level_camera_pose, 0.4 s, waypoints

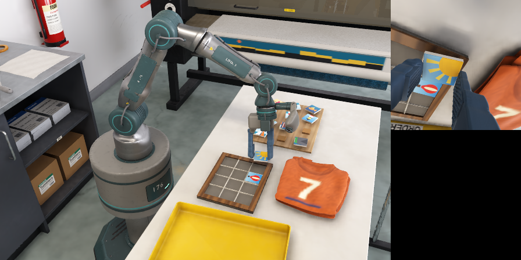R 215 856 1043, 4 94 -34, 96 -13 -23, 46. Base. Camera 915, -2 58 82, 100 4 0
R554714511504594466596487477046 B500500500

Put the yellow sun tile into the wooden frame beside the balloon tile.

R551717505495592461591489460043
